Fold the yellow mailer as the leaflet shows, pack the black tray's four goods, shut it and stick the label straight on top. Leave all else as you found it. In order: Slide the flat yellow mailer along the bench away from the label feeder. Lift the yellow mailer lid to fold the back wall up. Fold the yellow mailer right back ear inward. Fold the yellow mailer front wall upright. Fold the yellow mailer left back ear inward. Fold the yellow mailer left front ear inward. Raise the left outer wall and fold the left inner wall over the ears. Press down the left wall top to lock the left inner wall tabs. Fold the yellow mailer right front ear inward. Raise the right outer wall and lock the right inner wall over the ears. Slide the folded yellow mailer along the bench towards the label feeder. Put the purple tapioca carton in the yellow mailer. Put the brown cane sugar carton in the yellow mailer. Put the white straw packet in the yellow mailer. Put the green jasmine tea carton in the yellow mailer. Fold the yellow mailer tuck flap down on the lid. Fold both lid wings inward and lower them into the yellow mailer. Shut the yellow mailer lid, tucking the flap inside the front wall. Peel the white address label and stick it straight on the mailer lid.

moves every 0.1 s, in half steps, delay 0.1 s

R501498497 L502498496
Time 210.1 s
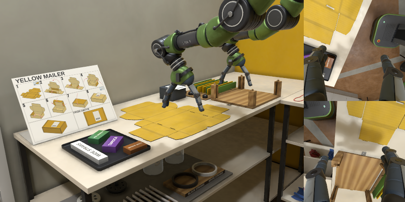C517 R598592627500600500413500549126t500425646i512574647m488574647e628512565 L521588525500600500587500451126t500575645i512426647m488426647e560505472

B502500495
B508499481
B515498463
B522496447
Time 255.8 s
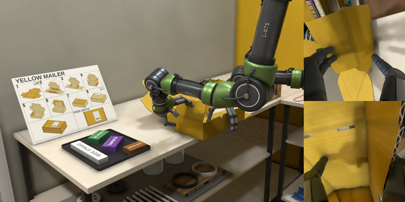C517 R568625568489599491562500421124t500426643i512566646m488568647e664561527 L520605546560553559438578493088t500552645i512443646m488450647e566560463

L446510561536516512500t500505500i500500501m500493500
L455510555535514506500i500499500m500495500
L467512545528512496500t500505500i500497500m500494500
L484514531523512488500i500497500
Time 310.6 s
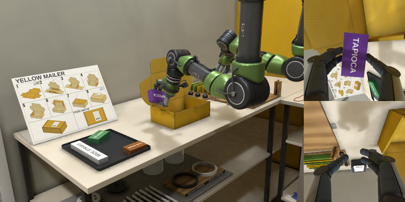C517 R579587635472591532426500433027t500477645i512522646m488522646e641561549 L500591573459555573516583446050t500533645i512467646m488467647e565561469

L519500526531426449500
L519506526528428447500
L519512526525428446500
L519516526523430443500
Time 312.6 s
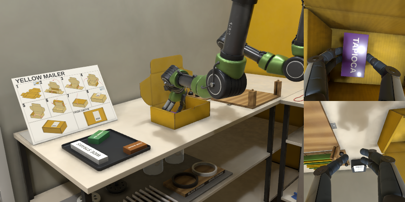C517 R579587635472591532426500433027t500477645i512522646m488522646e641561549 L515621592477594525575500566051t500534645i512466647m488466647e554559490

Lt500503500i500497500m500497500
L502500499500500500500i500497500m500497500
Lt500502500
hold
L501498497t500501500
Lt500501500
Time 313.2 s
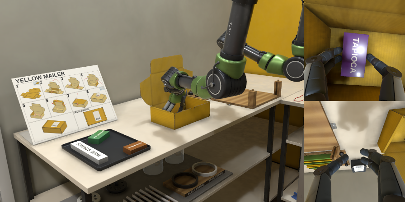C517 R579587635472591532426500433027t500477645i512522646m488522646e641561549 L515622592478594526575500566058t500538645i512463647m488463647e554559490

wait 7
L500472500
L499440498
L498396497500498500500
L494372487498494501500
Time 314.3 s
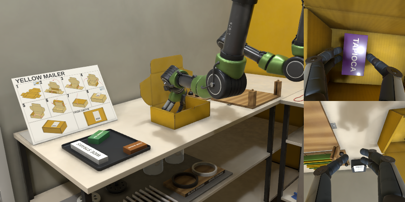C517 R579587636472591532426500433027t500477645i512522646m488522646e641561549 L515619592478594526575500566059t500539645i512463647m488463647e554559490

L475388454492474498500
L454424413486452497500
L437462379481432496500
L427484361481422496500
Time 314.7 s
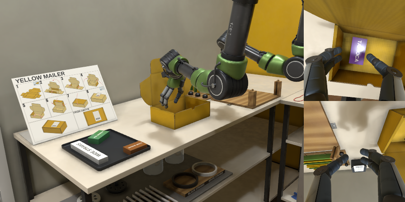C517 R579587636472591531426500433027t500477645i512522646m488522646e641561549 L512602587476595521568502573059t500539645i512463647m488462647e554559488

L426496355481418496500
L425504353482414497500
L426508352484414501500
L428512354486412504500
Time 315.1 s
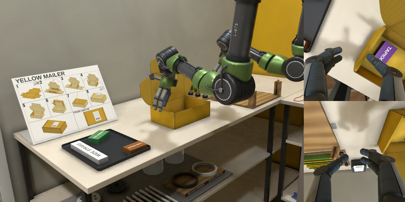C517 R579587635472591532426500433027t500477645i512522646m488522646e641561549 L500601566474597500533509594059t500539645i512462647m488462647e558561479

L429514353487412506500
L430518355491412508500
L430520355492412510500
L430524355494412513500
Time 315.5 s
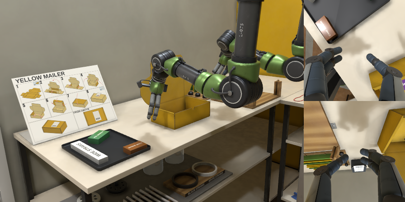C517 R579587635472591531426500433027t500477645i512522646m488522646e641561549 L489603543477596482487515598059t500539645i512462647m488462647e562561473

L431526352495414515500
L435526359496418517500
L452518393499440513500
L473510436498464508500
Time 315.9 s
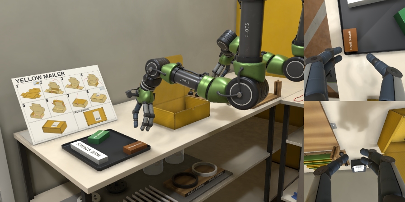C517 R579587635472591532426500433027t500477645i512522646m488522646e641561549 L479607521482594471444515582059t500539645i512462647m488462647e566561469

hold
hold
hold
hold
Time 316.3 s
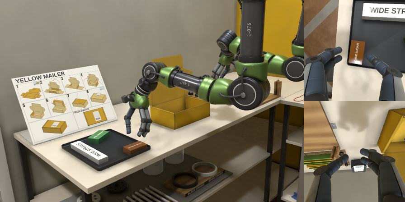C517 R579587635472591532426500433027t500477645i512522646m488522646e641561549 L475608513484593468432513572059t500539645i512462647m488462647e567561469

L498530497512502500500
L495558496522504498500
L496574493523504495500
L498568497
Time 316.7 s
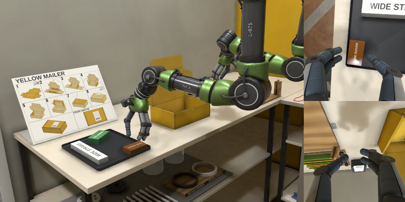C517 R579587635472591532426500433027t500477645i512522646m488522646e641561549 L475613513484595473433510573059t500539645i512462647m488462647e568561469

L495546503
L490526511503500501500t500499500i500501500m500501500
L486510516t500496500i500503500m500503500
L485506517t500497500
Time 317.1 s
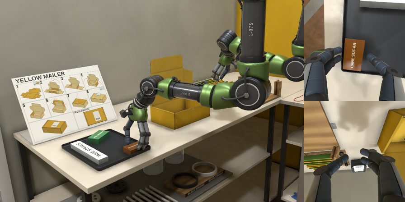C517 R579587635472591532426500433027t500477645i512522646m488522646e641561549 L473620514485596478433507574058t500538645i512463647m488463647e568561469

L489506512
L492508510t500495499i500504499m500505499
L496506505t500500501i500501500m500501500
Lt500501500
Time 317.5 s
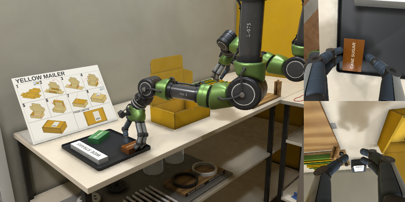C517 R579587635472591532426500433027t500477645i512522646m488522646e641561549 L471621516485596478433507574051t500534645i512466646m488466646e565561470

hold
Lt500496500i500504500m500504500
Li500505500m500505500
Lt500495500i500505500m500505500
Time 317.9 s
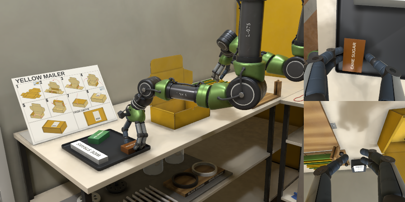C517 R579587635472591532426500433027t500477645i512522646m488522646e641561549 L471622516485596478433507574050t500534645i512467647m488467647e565561470

Lt500495500i500505500m500505500
Lt500498500i500501500m500501500
Lt500495499i500504499m500504499
Lt500491497i500506498m500507498
Lt500490497i500507498m500508498
Lt500490498i500508499
Li500508499m500508498
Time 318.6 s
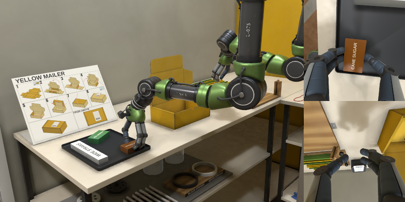C517 R579587635472591532426500433027t500477645i512522646m488522646e641561549 L471622516485596478433507574043t500530645i512470646m488470647e565561470

L502496499
L502484499
L502468499
L502444499
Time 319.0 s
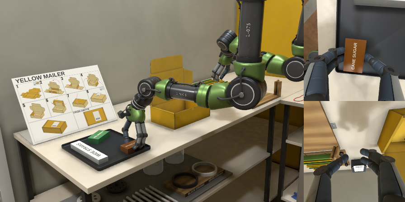C517 R579587635472591532426500433027t500477645i512522646m488522646e641561549 L471621516485596478433507574043t500530645i512470646m488470646e565561470

L502428499
L502438499
L502460499
hold
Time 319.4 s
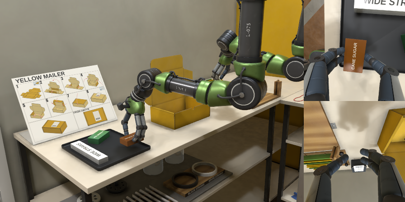C517 R579587635472591532426500433027t500477645i512522646m488522646e641561549 L471613516485596478433507574043t500530645i512470646m488470646e565561470

hold
hold
hold
L532484539498522497500
L564470580497544495500
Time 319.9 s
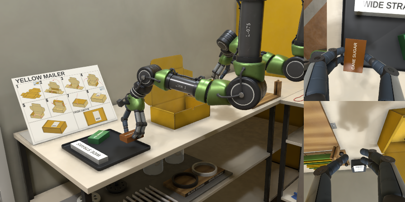C517 R579587635472591532426500433027t500477645i512522646m488522646e641561549 L471611516485596478433507574043t500530645i512470646m488470646e565561470

L591458615497566492500
L604456628497574492500
L608458635497578492500
L608460638498580494500
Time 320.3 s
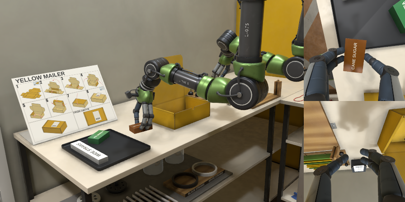C517 R579587635472591532426500433027t500477645i512522646m488522646e641561549 L482606530482596480455510589043t500530645i512470646m488470646e565561470

L605466642500582493500
L602470644501582494500
L599478646502580496500
L596484650503578498500
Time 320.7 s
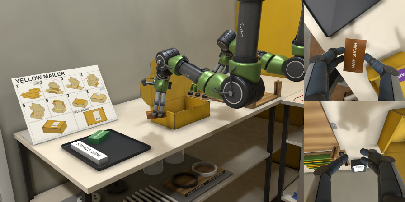C517 R579587635472591532426500433027t500477645i512522646m488522646e641561549 L498601551478597487496512599043t500530645i512470646m488470646e562561474

L595492651506576498500
L593498652507574500500
L590502654507572500500
L588506652507570500500
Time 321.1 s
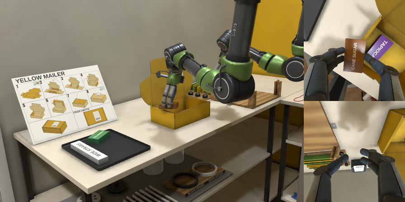C517 R579587635472591532426500433027t500477645i512522646m488522646e641561549 L512599574476597498536511593043t500530645i512470646m488470646e557560484

L586518649508566502500
L580536636508560502500
L559576600507544500500
L535612558
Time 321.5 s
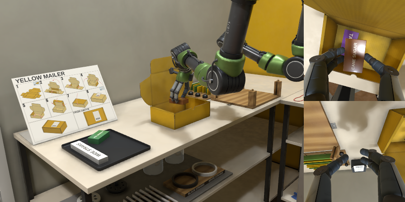C517 R579587636472591532426500433027t500477645i512522646m488522646e641561549 L525602598476597510566509575043t500530645i512470646m488470646e554557498

L515618524
L506600506t500493498i500506499m500505499
L501564497t500497500i500502500m500502500
L501534497t500501500i500499500m500499500
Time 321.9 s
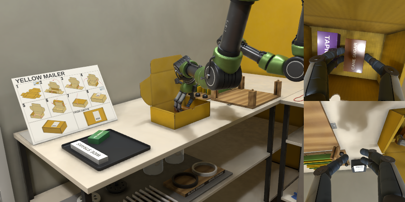C517 R579587636472591532426500433027t500477645i512522646m488522646e641561549 L529618605478597514574507567043t500530645i512470646m488470646e554555503

Lt500502500i500498500m500498500
Lt500503500i500497500m500497500
Li500497500m500497500
Lt500502500
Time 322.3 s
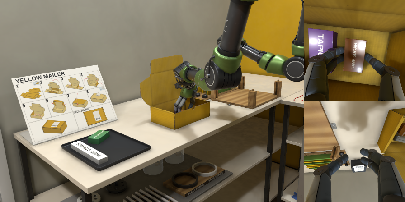C517 R579587636472591531426500433027t500477645i512522646m488522646e641561549 L529622605478596514574507567048t500533645i512467647m488468647e554555503

hold
Lm500498500
Lm500498500
hold
Lm500498500
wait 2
L499468498
L499434498501500502500
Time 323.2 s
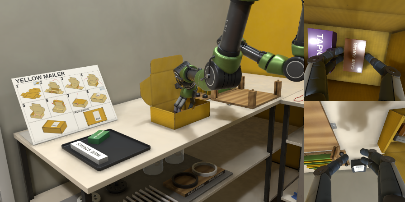C517 R579587636472591531426500433027t500477645i512522646m488522646e641561549 L529622605478596514574507567052t500535645i512466647m488466646e554555503

L495390496502502503500
L491368489501506509500i500501500
L467392471501520528500m500501500
L440434451500534548500
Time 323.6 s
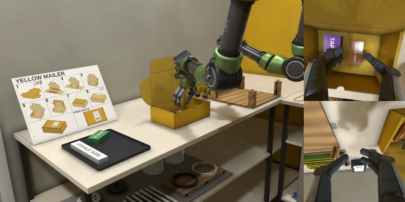C517 R579587636472591531426500433027t500477645i512522646m488522646e641561549 L528607605476596516575508566052t500535645i512466647m488465646e554556502

L421472437500544562500
L412486430498552570500m500501500
L414488429494554573500
L419486429492556572500
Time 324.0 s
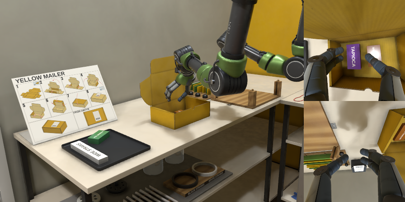C517 R579587636472591531426500433027t500477645i512522646m488522646e641561549 L518601598455587523581529551051t500535645i512467647m488466646e556558494

L425482432486558571500
L426480433482558568500
L428478437477560567500
L432478439473560565500
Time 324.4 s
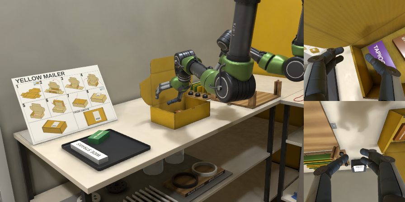C517 R579587635472591531426500433027t500477645i512522646m488522646e641561549 L503598586433565537574564520051t500535645i512467647m488466647e559560483

L433480441466560562500
L435484444462560560500
L435488447459560558500
L433492448455560553500
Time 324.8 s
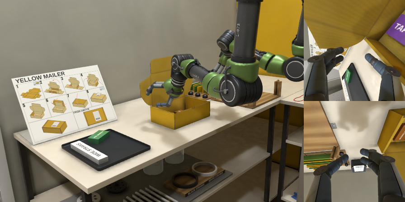C517 R579587635472591532426500433027t500477645i512522646m488522646e641561549 L494595579429551549554584491051t500535645i512467647m488466647e561561476

L432500449450558549500
L429506448448558545500
L423514447443558541500
L421520444438558537500
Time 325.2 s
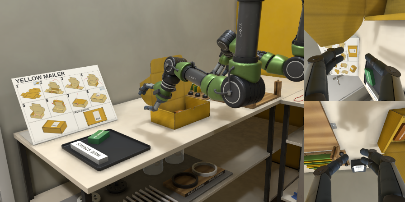C517 R579587635472591532426500433027t500477645i512522646m488522646e641561549 L483594571433545559522588458051t500535645i512467647m488466647e562561473

L417524437435556532500
L413528432433556529500
L408532424430554521500
L405534416428554518500
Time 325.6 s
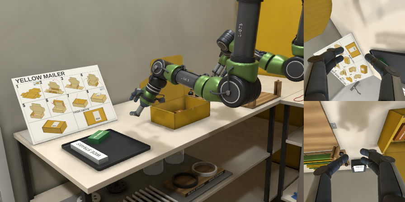C517 R579587635472591532426500433027t500477645i512522646m488522646e641561549 L471598563443554563489570430051t500535645i512467647m488466647e560561475

L402534404425552513500
L401534395423550506500
L400530381423548502500
L401526371422546498500
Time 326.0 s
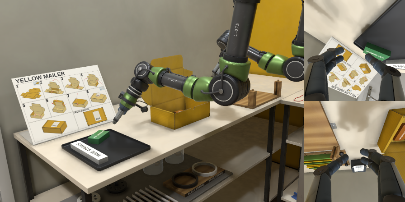C517 R579587635472591532426500433027t500477645i512522646m488522646e641561549 L454605547457575551459534415051t500535645i512467647m488466647e554561479

L403520360422546493500
L408514353423542488500
L416506347425540484500
L425498351430536483500
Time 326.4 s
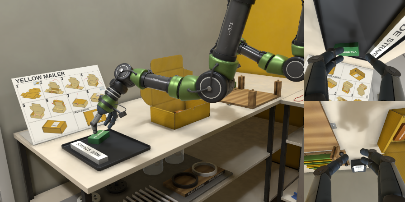C517 R579587635472591532426500433027t500477645i512522646m488522646e641561549 L441608529468590529441505419051t500535645i512467647m488466647e544559483

L447496389449526488500
L471496433
hold
hold
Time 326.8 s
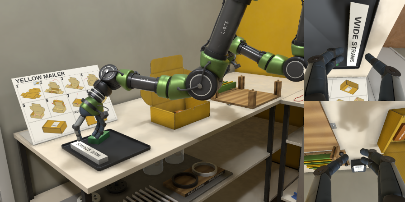C517 R579587635472591532426500433027t500477645i512522646m488522646e641561549 L431609509478597505429487431051t500535645i512467647m488466647e535556484

hold
hold
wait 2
L498536501
L496570505
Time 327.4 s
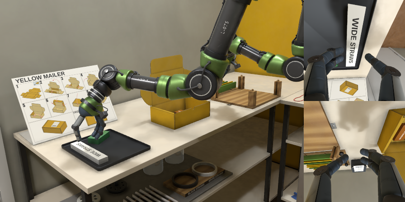C517 R579587635472591532426500433027t500477645i512522646m488522646e641561549 L431609508478598504428486431051t500535645i512467647m488466647e535556483

L498584504
L499572503
L500546500
L502524499
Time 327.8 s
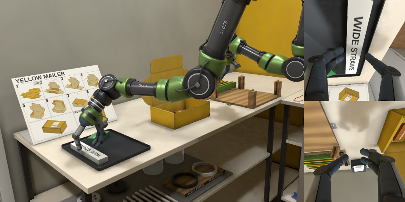C517 R579587635472591532426500433027t500477645i512522646m488522646e641561549 L430619509478598503428486431051t500535645i512467647m488466647e534555484

hold
Lt500496500i500504500m500504500
Lt500488500i500511500m500512500
Lt500497500i500502500m500502500
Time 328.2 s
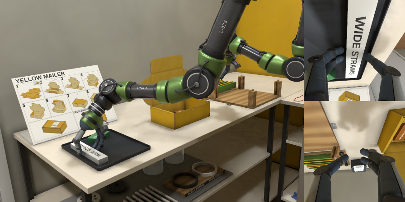C517 R579587635472591532426500433027t500477645i512522646m488522646e641561549 L430622509478597504428486431051t500535645i512467646m488466647e533555484

Lt500494498i500506499m500505499
Lt500491497i500507498m500507498
Li500508499
hold
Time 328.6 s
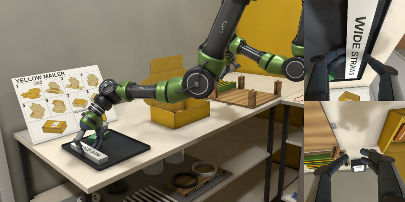C517 R579587635472591532426500433027t500477645i512522646m488522646e641561549 L430622509478598504428487431037t500527644i512473646m488473646e533555485

hold
Li500507499m500507499
hold
L502498499
L502486499
L502468499
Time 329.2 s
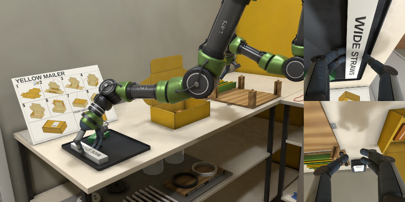C517 R579587635472591532426500433027t500477645i512522646m488522646e641561549 L430622509478598504428487431036t500526644i512474646m488474646e533555484

L502442499
L502426499
L502436499
hold
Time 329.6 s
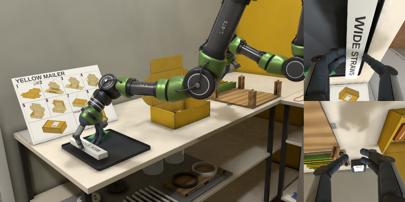C517 R579587635472591532426500433027t500477645i512522646m488522646e641561549 L430616509478597504429486431036t500526644i512474646m488474646e534556484

hold
hold
hold
hold
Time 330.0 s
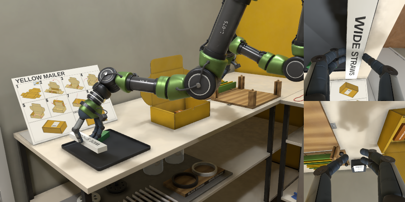C517 R579587635472591532426500433027t500477645i512522646m488522646e641561549 L430611509478598504428486431036t500526644i512474646m488474646e534556484

L540486536498516497500
L580476572498532494500
L614468603498548489500
L630464614498556489500
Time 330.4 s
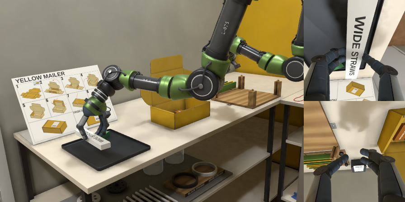C517 R579587635472591532426500433027t500477645i512522646m488522646e641561549 L436609515480598505422487438036t500526644i512474646m488474646e537557484

L636462615498560489500
L639464613499562491500
L639466613500564493500
L639468613500566493500
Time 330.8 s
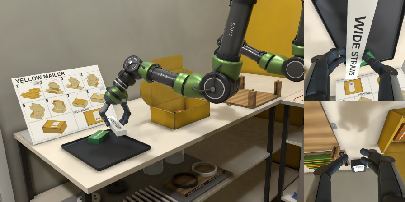C517 R579587635472591532426500433027t500477645i512522646m488522646e641561549 L457604532487599508407491465036t500526644i512474646m488474646e548559482

L638470615501568494500
L640472617502568496500
L637476621503570498500
L636480622504570500500
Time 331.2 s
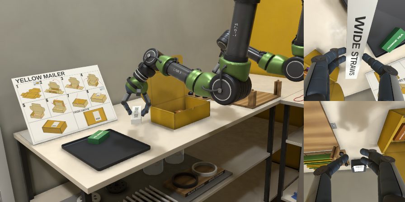C517 R579587635472591532426500433027t500477645i512522646m488522646e641561549 L478599550493599512400493499036t500526644i512474646m488474646e555560480

L633486626506570501500
L632492627507570500500
L632498627508568502500
L633504626508566502500
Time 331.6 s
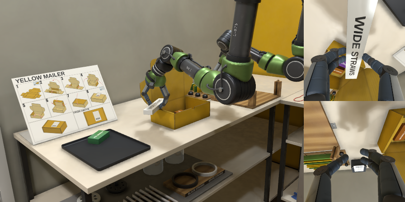C517 R579587635472591532426500433027t500477645i512522646m488522646e641561549 L498598569497599515407492535036t500526644i512474646m488474646e558561481

L637510624509564503500
L635522618509560503500
L615552597509550503500
L590584573508538502500
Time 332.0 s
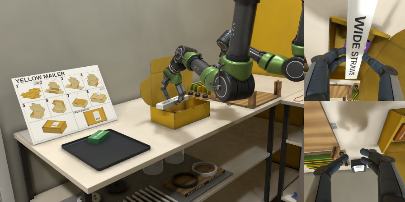C517 R579587636472591532426500433027t500477645i512522646m488522646e641561549 L516599586501598519421489561036t500526644i512474646m488474646e559560485

L556598543504524500500
L530590521t500495500i500506499m500505499
L512560507t500498500i500502500m500502500
L504532500t500501500i500499500m500499500
